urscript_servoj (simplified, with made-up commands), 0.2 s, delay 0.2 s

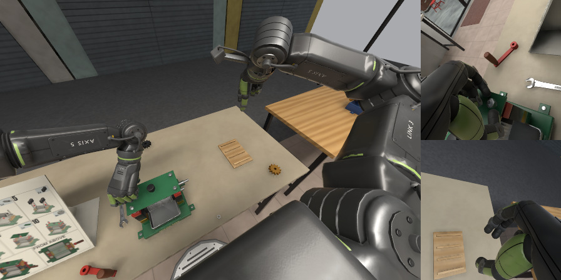R joints 118 71 -92 125 -106 103 -97, 415 -335 1156, 1 1 -100, 82 -57 1, 38, tips 15 21 124, 23 74 125, 6 73 125, -10 40 66, -21 39 59. L joints 101 14 -116 91 -62 100 27, 385 107 955, 0 0 -100, 72 -69 0, 11, tips 17 -28 106, 17 -66 108, 6 -43 74, -10 -41 65, -21 -39 60. Torso joints 454. Base. Head -28 47. Camera 94 -39 1422, 60 -32 -73, -47 -88 0
right: servoj([2.0645, 1.2411, -1.5989, 2.1901, -1.8498, 1.7892, -1.6952])
right: rq_move(154)
right: set_thumb([0.015, 0.021, 0.124])
right: set_index([0.023, 0.074, 0.125])
right: set_middle([0.006, 0.073, 0.125])
right: set_ring([-0.010, 0.040, 0.066])
right: set_little([-0.021, 0.039, 0.059])
left: servoj([1.7559, 0.2432, -2.0176, 1.5938, -1.0854, 1.7487, 0.4722])
left: rq_move(226)
left: set_thumb([0.017, -0.028, 0.106])
left: set_index([0.017, -0.066, 0.108])
left: set_middle([0.006, -0.043, 0.074])
left: set_ring([-0.010, -0.041, 0.065])
left: set_little([-0.021, -0.039, 0.060])
set_torso([0.454])
set_base([0.000, 0.000, 0.0000])
set_head([-0.4879, 0.8204])

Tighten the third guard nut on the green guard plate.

right: servoj([2.0650, 1.2429, -1.5985, 2.1912, -1.8492, 1.7893, -1.6958])
right: set_middle([0.006, 0.074, 0.125])
right: set_little([-0.021, 0.040, 0.059])
left: servoj([1.7211, 0.4412, -1.9898, 1.5411, -0.8192, 1.5010, 1.0770])
left: rq_move(225)
left: set_thumb([0.018, -0.028, 0.106])
